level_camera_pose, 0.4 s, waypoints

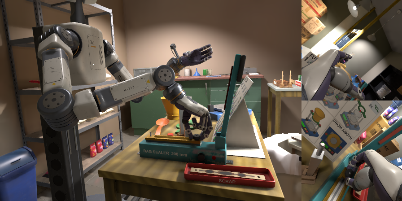R 140 232 672, 0 100 0, 98 0 -20, 18, tips 15 28 124, 25 61 125, 7 61 125, -10 40 62, -21 39 56. L 220 -63 1012, -7 -12 -99, -97 22 4, 96, tips 15 12 123, 21 -106 124, 4 -106 125, -13 -107 122, -28 -104 102. Base. Camera 317, -1 16 99, 100 6 0
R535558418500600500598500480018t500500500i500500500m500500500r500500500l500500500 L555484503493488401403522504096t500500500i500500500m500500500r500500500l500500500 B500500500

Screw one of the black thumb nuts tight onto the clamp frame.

R535558418500600500576500435002t503527491i497487495m499486493r500500495l500501497
